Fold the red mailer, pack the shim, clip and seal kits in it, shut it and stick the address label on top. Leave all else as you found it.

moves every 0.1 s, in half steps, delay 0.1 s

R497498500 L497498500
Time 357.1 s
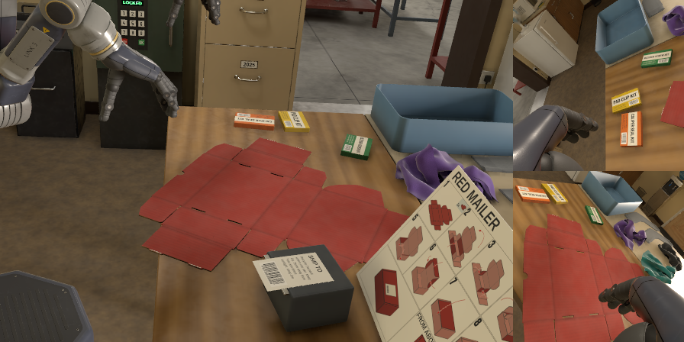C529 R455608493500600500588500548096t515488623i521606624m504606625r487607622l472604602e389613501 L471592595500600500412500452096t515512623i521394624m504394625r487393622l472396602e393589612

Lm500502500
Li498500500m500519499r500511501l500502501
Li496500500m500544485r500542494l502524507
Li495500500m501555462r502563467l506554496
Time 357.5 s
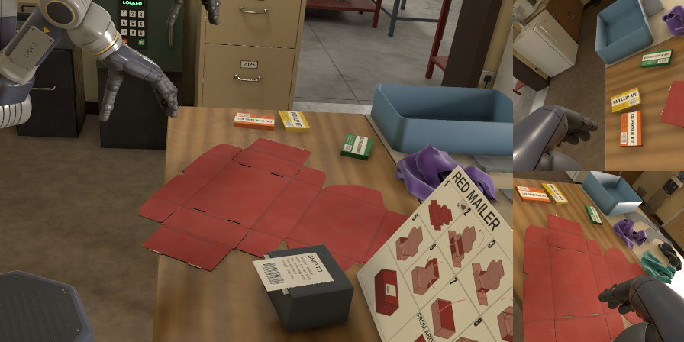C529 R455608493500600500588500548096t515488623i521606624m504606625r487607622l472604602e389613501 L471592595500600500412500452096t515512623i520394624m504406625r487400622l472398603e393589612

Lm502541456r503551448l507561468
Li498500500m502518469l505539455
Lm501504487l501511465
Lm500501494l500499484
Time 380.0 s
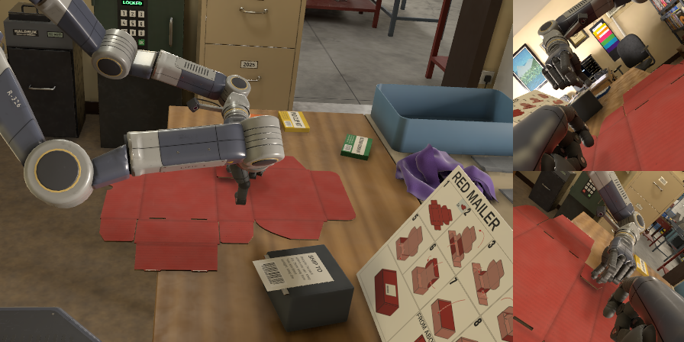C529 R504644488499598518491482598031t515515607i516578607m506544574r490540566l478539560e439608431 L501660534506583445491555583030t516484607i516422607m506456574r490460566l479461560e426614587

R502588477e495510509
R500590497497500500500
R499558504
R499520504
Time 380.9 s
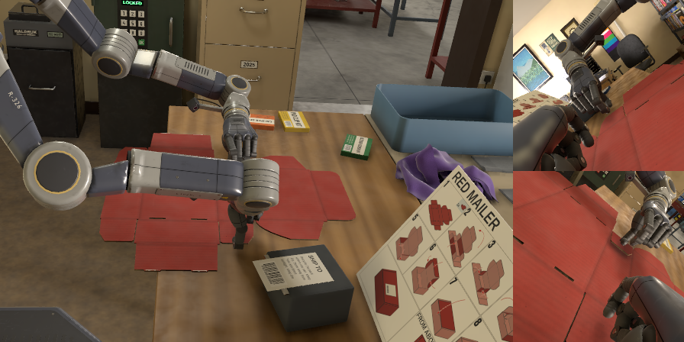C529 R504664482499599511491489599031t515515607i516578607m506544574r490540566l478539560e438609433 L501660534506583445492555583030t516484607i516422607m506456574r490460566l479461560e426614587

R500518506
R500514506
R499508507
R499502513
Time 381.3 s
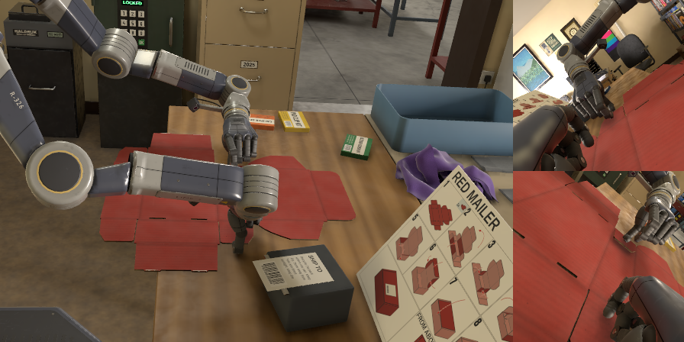C529 R505667483499599511491489599031t515515607i516578607m506544574r490540566l478539560e438610434 L501660534506583445492555583030t516484607i516422607m506456574r490460566l479461560e426614587

R498502517
R497502514
R499502510t501501500
hold
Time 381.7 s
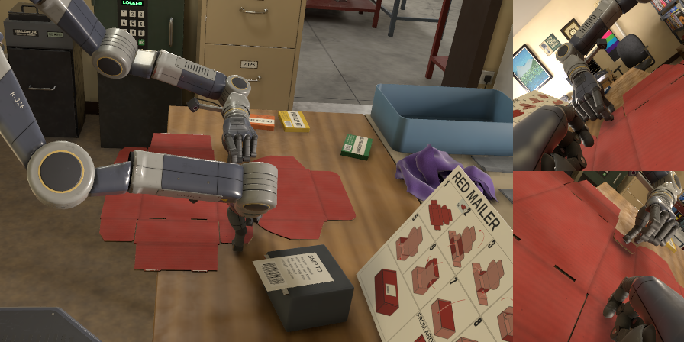C529 R504667485499599510491490599032t515514607i516578607m506544574r490540566l478539560e438610435 L501660534506583445492555583030t516485607i516422607m506456574r490460566l479461560e426614586

R497498509
R497494509t500503499
R497490509
R497484509
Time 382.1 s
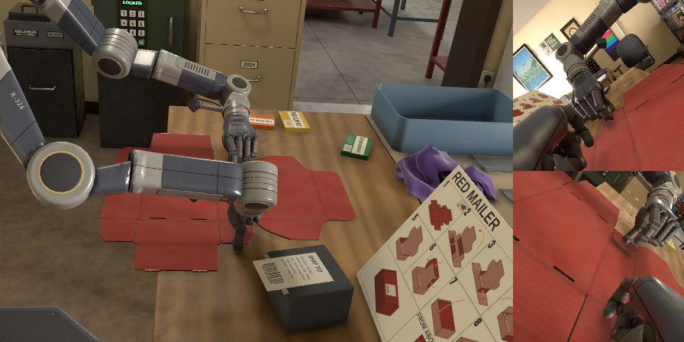C529 R504667485499599510491490599032t516514608i516578607m506544574r490540566l478539560e438610435 L501660534506583445492555583031t516485607i516422607m506456574r490460566l479461560e426614587

R496476513t500504498
R496468518
R495460528503500500500t500505497
R495456540507500501500
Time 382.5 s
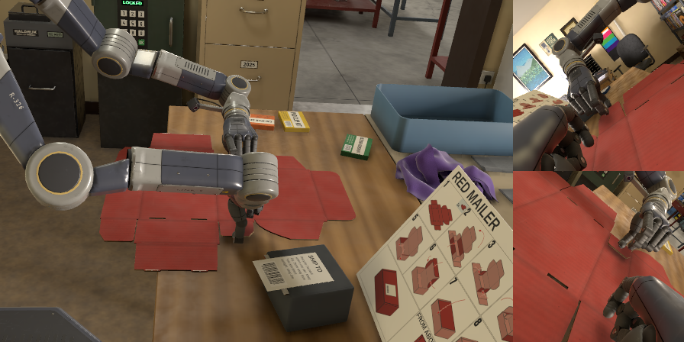C529 R504662486499599510491490599032t516514608i516578607m506544574r490540566l478539560e438610434 L501660534506583445491555583031t516485607i516422607m506456574r490460566l479461560e426614587

R494460552517500502500t500506497
R494466561524498504500e503504511 Lt500501499
R493480568530498504500e502508518
R496496571533498504500e499516527
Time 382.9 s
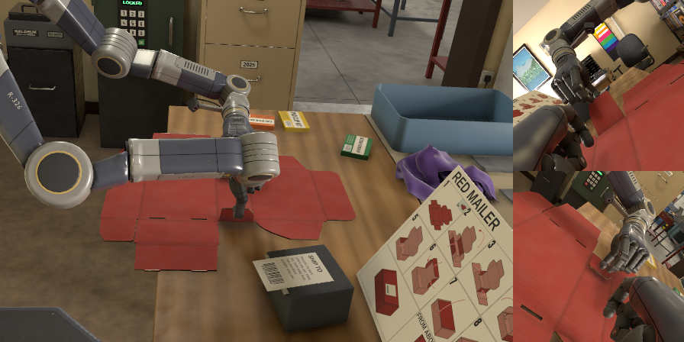C529 R504651494499598521492479597028t517518606i516578607m506544574r490540566l478539560e439610434 L500660534507583445492555583031t515485607i516422607m506456574r490460566l479461560e426614586

R499498565535500503500t500499500e498516531
R494506558533500504500t499498500 Lt500502499
R494522552531500502500t499497500
R495538545528500502500t499497500 Lt500503499
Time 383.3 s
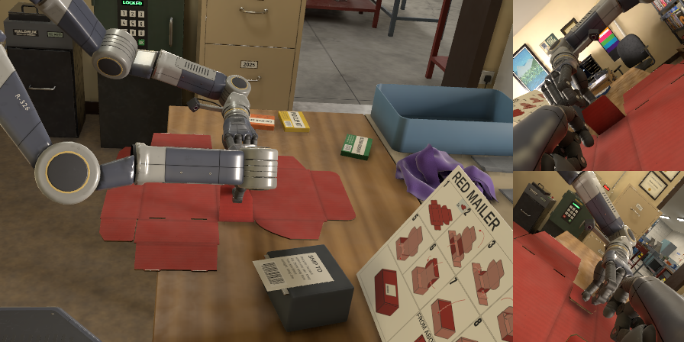C529 R503651509496590543491457590027t516519606i516578607m506544574r490540566l478539560e439613441 L501660535506583445492555583030t516484607i516422607m506456574r490460566l479461560e426614587

R498548531520502502500t500497500
R498548520511502500500t500497500 L493518496
R497530509
R499512501
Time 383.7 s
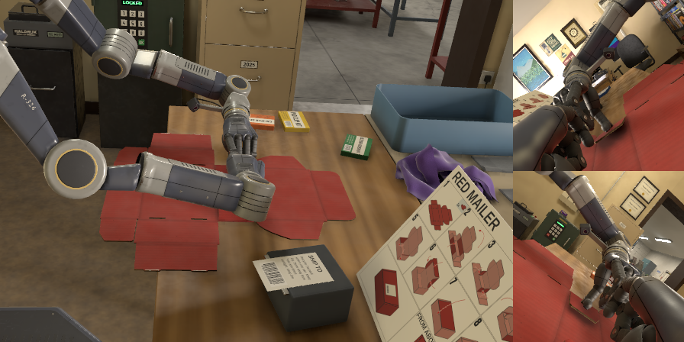C529 R502660517495582557493443582029t515517607i516578607m506544574r490540566l478539560e439615449 L501660535506583445492555583030t516484607i516422607m506456574r490460566l479461560e426614587

Rt500498500
hold
R499508501t501497500 L494514497t500507503i499495506
R499490499497498503500 L496496499500502503500t500513513i499485518
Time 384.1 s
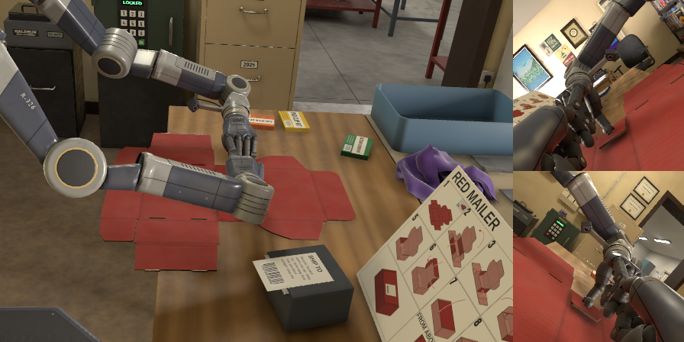C529 R502660517496582556492443582029t516517607i516578607m506544574r490540566l478539560e439615449 L501660535507583445492556583030t516484607i516423607m506456574r490460566l479461560e426614586

R498468496493498502500i500501501 L494472503504502501500t500522516i499477516e489500520
R498448493490502499500 L493452507508500500500t498529511i501479508
R494442489484506499500 L490444513511496503500t498526502i504489501
R493440482482510499500t499500500i500502501e486498462 L491438519516490504500t501515498
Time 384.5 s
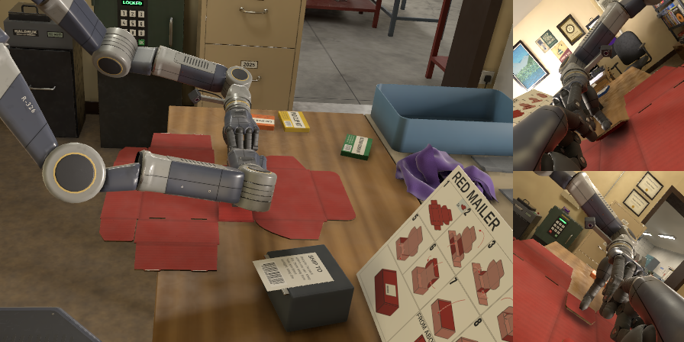C529 R503655516496585552493447585031t516514607i516577608m506544574r490540566l478539560e438615446 L501655536506586449491551585057t516502624i514403625m506456574r490460566l479461560e424614590

R494440475480516500500t500501500i500501500 L491440524520484502500t501503499i501498500
R495444470480520500500 L489442529520480502500t500498501i498496499
R495450470480520500500i500499499 L491448527518480504500i498496499
R495468482487512499500 L495470517511488503500t499497501
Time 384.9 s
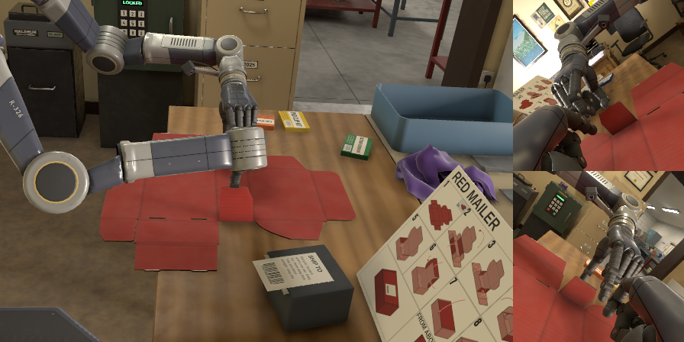C529 R502642510501592540503460592031t516515607i516579608m506544574r490540566l478539560e434615437 L499642541508592462480539590074t516515622i517397625m506456574r490460566l479461560e418615597

L496490504
hold
hold
R499500499500500500500
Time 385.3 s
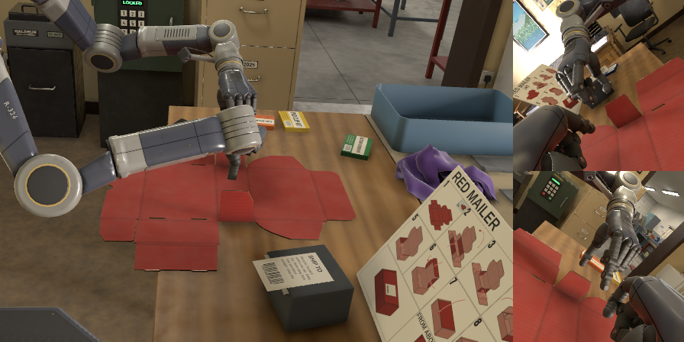C529 R502638508503594534508466594030t516515607i516578607m506544574r490540566l478539560e433615435 L499638543509594467475534591072t515512623i516395624m506456574r490460566l479461560e417615598

hold
R496498499
R496498499 L494498500
hold
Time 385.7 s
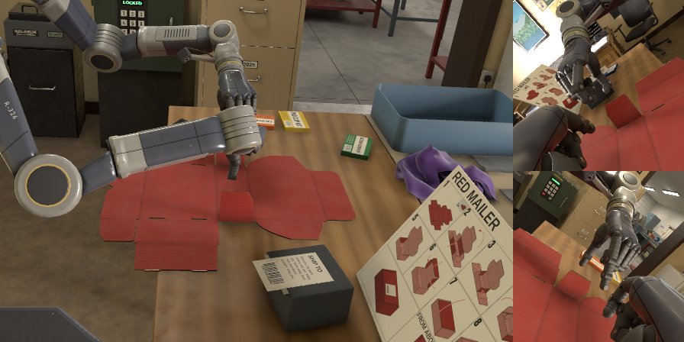C529 R502638508503594534508466594030t516515607i516578607m506544574r490540566l478539560e433615435 L498638543509594467475534591072t515512623i516395624m506456574r490460566l479461560e417615598

L497500500
hold
hold
B496500500
B484502499
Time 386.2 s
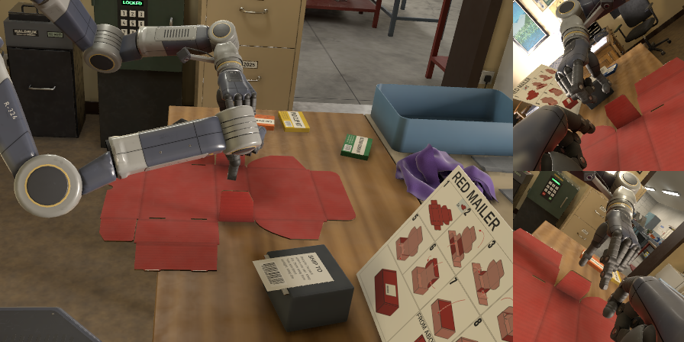C529 R502638508503594534508466594030t516515607i516578607m506544574r490540566l478539560e433615435 L498639543509594467475534591072t515512623i516395624m506456574r490460566l479461560e417615598

B468504498
B456505497
B452505497
B457504497
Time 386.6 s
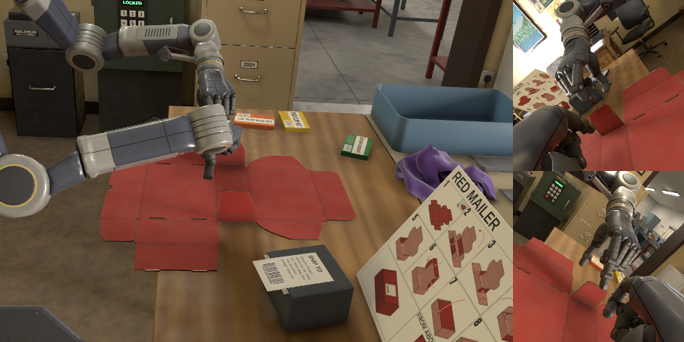C529 R487638507504594534508466594030t516515607i516578607m506544574r490540566l478539560e420616435 L483638543509594467476534591072t515512623i516395624m506456574r490460566l479461560e405616598

B469503498
B486502499
hold
hold
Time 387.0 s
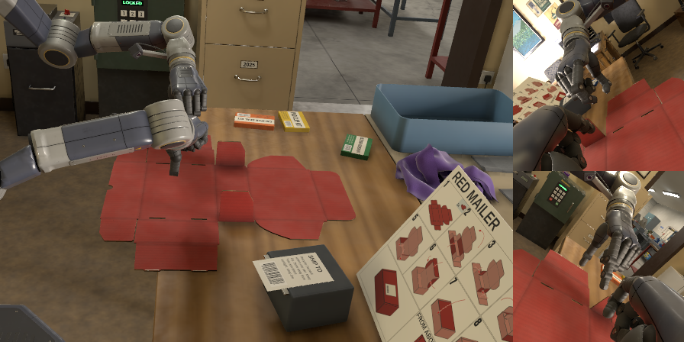C529 R475638506504594534509466593030t516515607i516578607m506544574r490540566l478539560e406615435 L472638542509594467476535591072t515512623i516395624m506456574r490460566l479461560e392615598

hold
R490494499500500500500
hold
hold
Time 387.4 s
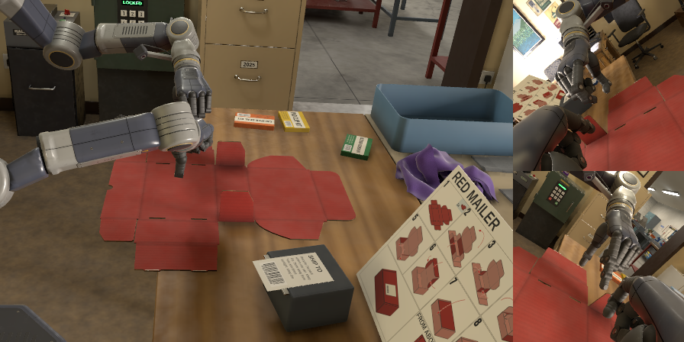C529 R476638506503594534509466593030t516515607i516578607m506544574r490540566l478539560e407615435 L473638542509594467476534591072t515512623i516395624m506456574r490460566l479461560e392615598

R500502500
hold
hold
hold
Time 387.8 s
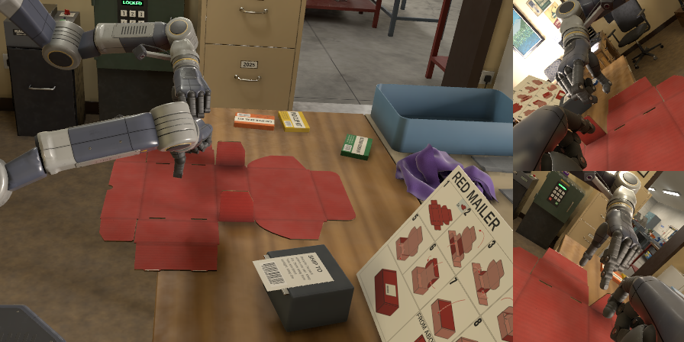C529 R476639506503594534509466594030t516515607i516578607m506544574r490540566l478539560e406615435 L473639542509594467476534591072t515512623i516395624m506456574r490460566l479461560e392615598

Re499508516
Re496516533
Re495520540
Re495518540
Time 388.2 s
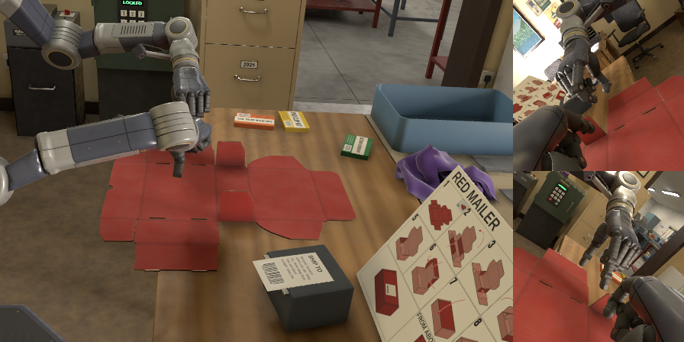C529 R476638506503594534509466593030t516515607i516578607m506544574r490540566l478539560e406617438 L473638542509594467476534591072t515512623i516395624m506456574r490460566l479461560e392615598

Re498514540
Re498512540
Re499510538
Re499508538
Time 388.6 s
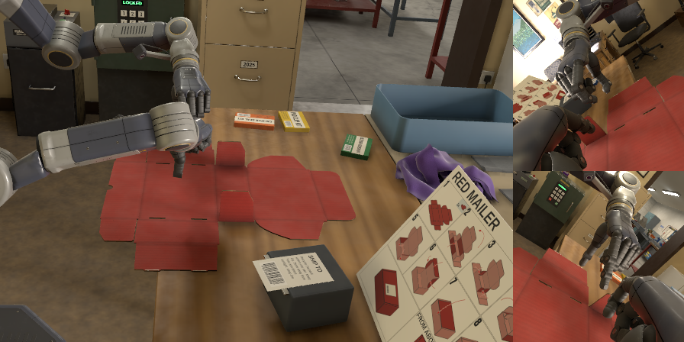C529 R476639506503594534509466593030t516515607i516578607m506544574r490540566l478539560e404621446 L473639542509594467476534591072t515512623i516395624m506456574r490460566l479461560e392615598

Re499506538
R493500502500504500500e489510534 L499498499
R477502503501518499500e461526524 L503498497504498501500
R465502505503530497500 L508498494509496503500
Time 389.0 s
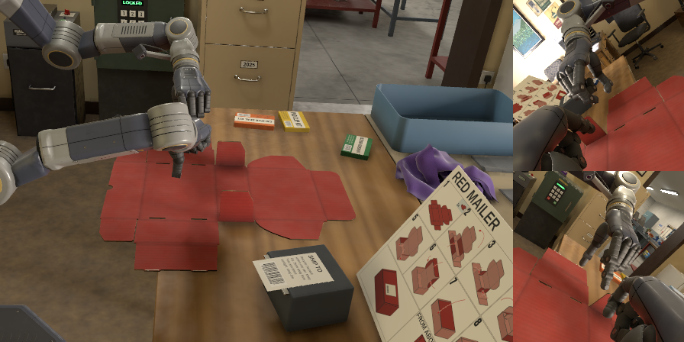C529 R475639507504594534512465593030t516515607i516578607m506544574r490540566l478539560e403623454 L473638542509594467476534591072t515512623i516395624m506456574r490460566l479461560e392615598

R459502505503536497500 L508498494509494503500
R459502505503538497500 L508500494509494503500
R459504505503536497500 L510502493509496503500
R461504507503536497500 L510504493509496503500
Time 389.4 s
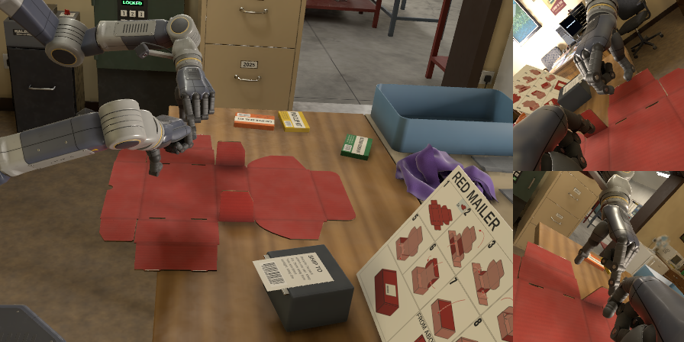C529 R467639508516593534536463586030t516515607i516578607m506544574r490540566l478539560e386631457 L475639541507596474472527592072t515512623i516395624m506456574r490460566l479461560e395613598

R459504508503536497500 L508504494509494503500
R459504508503536497500 L508502494509494503500
R459504508501536496500 L510502493507496501500
R459504508501536496500 L511502494509496503500
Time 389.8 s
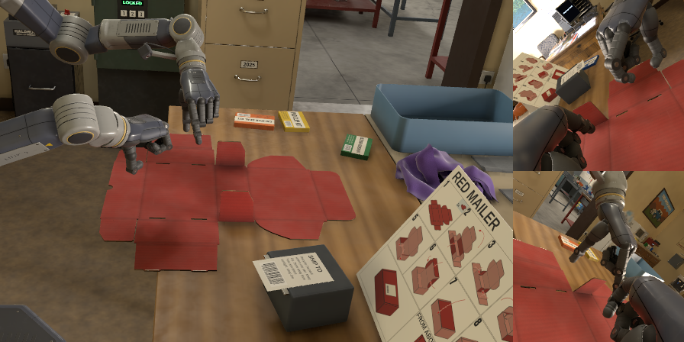C529 R459641509526592529557461572030t516515607i516578607m506544574r490540566l478539560e367635459 L478640540506598480468521592072t515512623i516395624m506456574r490460566l479461560e397612597

R461504507503536497500 L510502496509494503500
R461504507503536497500 L508504494509494503500
R459504508503536497500 L510504493509496503500
R461504507503536497500 L510502493510496501500
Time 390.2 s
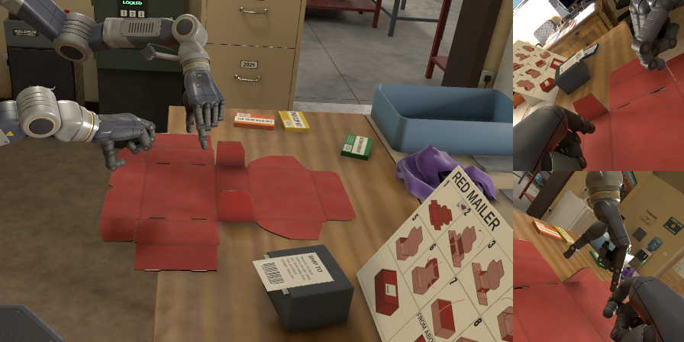C529 R451641510536591522574458553030t516515607i516578607m506544574r490540566l478539560e349634459 L480641539504599486464514592072t515512623i516395624m506456574r490460566l479461560e400609596

R461506507503538497500 L508504494510494501500
R462510505503538497500 L508508494509494503500
R465518505501536496500e440476525 L508518494509496503500
R470532505501536496500e442474541 L508534494507496501500
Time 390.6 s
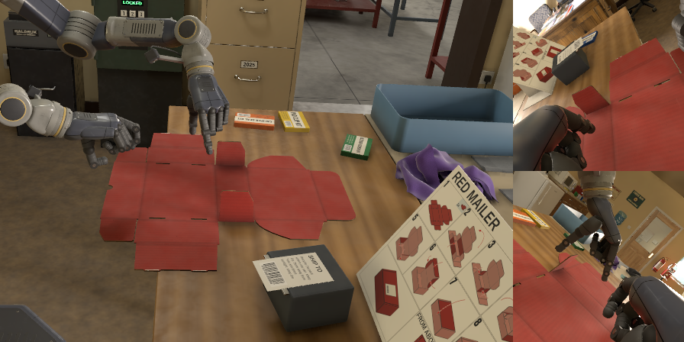C529 R443643512542589514584455530030t516515607i516578607m506544574r490540566l478539560e335630458 L483643538502600493460507591072t515512623i516395624m506456574r490460566l479461560e403607595

R482554505503532497500 L504560496506496503500
R492570503503524497500 L500578497504496501500
R497574500500516497500 L500578500504498501500
R499570499500512497500 L499566499
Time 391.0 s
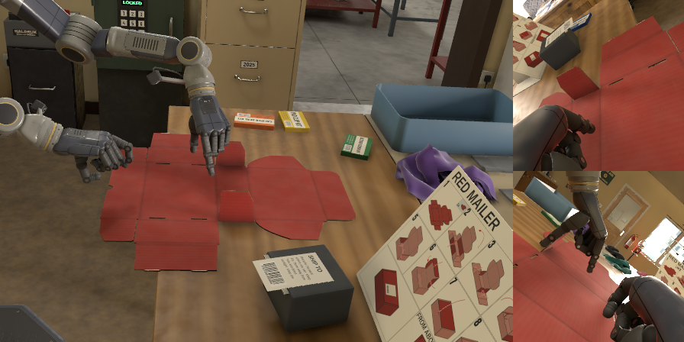C529 R440656513546589506588453511030t516515607i516578607m506544574r490540566l478539560e324624468 L484657538501600497458503591072t515512623i516395624m506456574r490460566l479461560e404609592

R499558499 L499548499501500499500
R496544499 L496532499
R497524497 L496520502e499500501
Lt500497501
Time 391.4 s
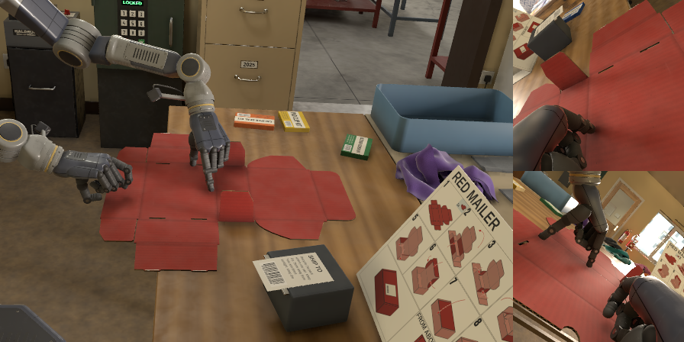C529 R439667512547588504588453508030t516515607i516578607m506544574r490540566l478539560e323623473 L484664537501600499458502591074t514515622i515395624m506456574r490460566l479461560e403611589

Li500499500
Lt501496502
hold
Lt501495502
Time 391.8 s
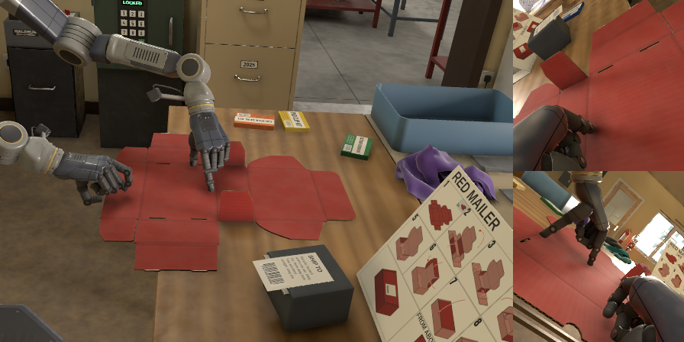C529 R439668512547588504588453508030t516515607i516578607m506544574r490540566l478539560e323623473 L484664537501600499458501591074t515515622i515395624m506456574r490460566l479461560e404610589

R503498500
Lt500495502
Lt500494502
hold
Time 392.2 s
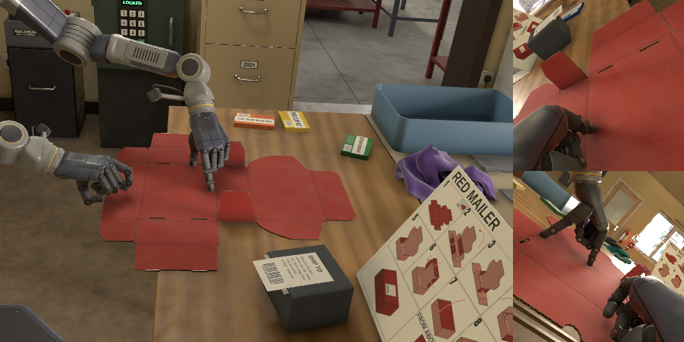C529 R440667512547588504588453508030t516515607i516578607m506544574r490540566l478539560e324623473 L484664537501600499458501591074t515514622i515395624m506456574r490460566l479461560e404610589

Lt500493502
R501500501 Li499498499
R513504501 L497522503
R528508502 L496524502501498501500t500492502
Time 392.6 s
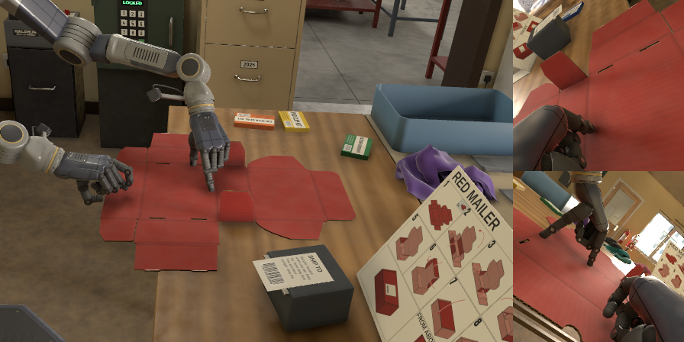C529 R440668513547588504588453508030t516515607i516578607m506544574r490540566l478539560e324623473 L484664537501600499458501591074t515514622i515394624m506456574r490460566l479461560e404610589

R534498502 L496526502
R530482504 L497526503499500501500t501492503
R523464502 Li500499500
R518452501 Lt501491503
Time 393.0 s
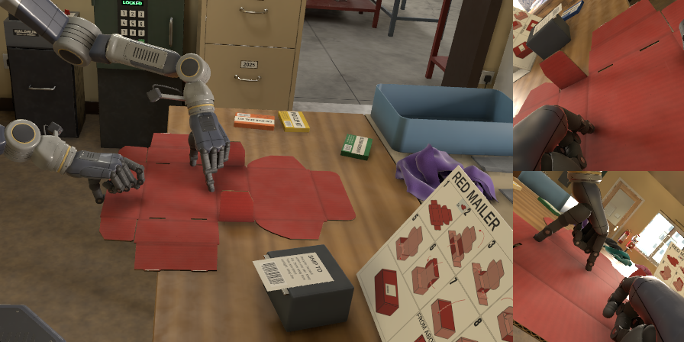C529 R446666513547588504588453508031t516515608i516578607m506544574r490540566l478539560e330627472 L484664537501600500458500591074t515514622i515394624m506456574r490460566l479461560e404610589

R524446501
R534444505t500502498 L494526503t500491503
R548452507t500503498 Li501500500
R558462509 Lt501491503i501501501
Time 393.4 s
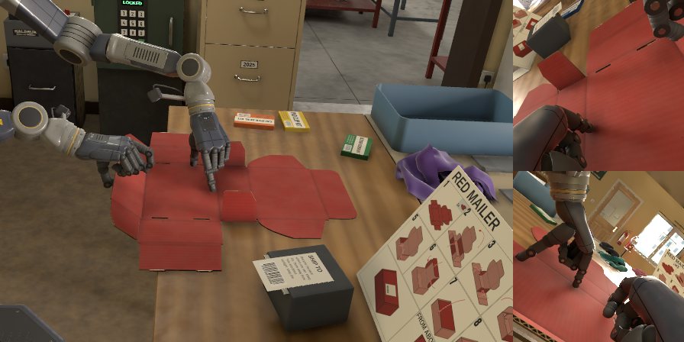C529 R452655513547588504588452508032t515514608i516578607m506544574r490540566l478539560e336630469 L484664537501600501457500590073t515513623i514393623m506456574r490460566l479461560e405609589

R565478507 Lt501491503
R569496506e645514415
R568512504t501502498 Li502502501
R564522506
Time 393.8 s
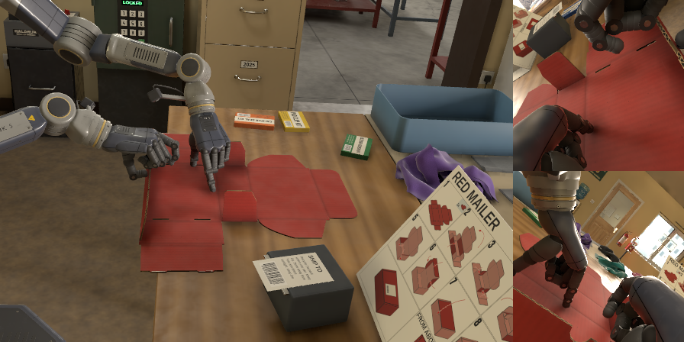C529 R465652515547588504588453508030t516516607i516578607m506544574r490540566l478539560e361635456 L484664537501600501457500590073t515512623i514393623m506456574r490460566l479461560e404610589

R547528503
R530532501 Lt500491503
R516526498t501499500 Li503502501
hold
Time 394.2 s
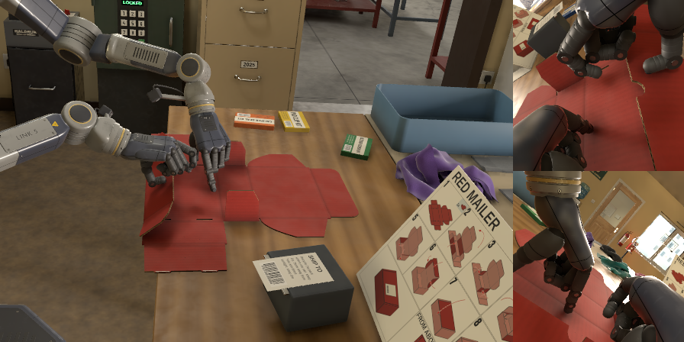C529 R472656516547588504588452508027t515519606i516578607m506544574r490540566l478539560e376633450 L484664537501600500457500590072t515512623i513393623m506456574r490460566l479461560e404610589

Rt502496501 Li504503502
hold
R510518498t502495501
Rt502495501 Li504504502
